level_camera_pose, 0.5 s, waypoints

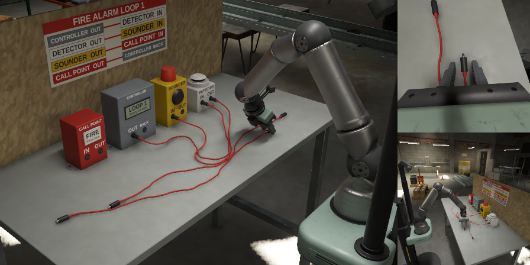R 262 839 1613, 45 82 36, 63 0 -77, 32. Camera 857, 0 47 88, 100 0 0
R565710653545582536563500423032

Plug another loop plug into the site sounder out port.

R565709653544582537565500424000
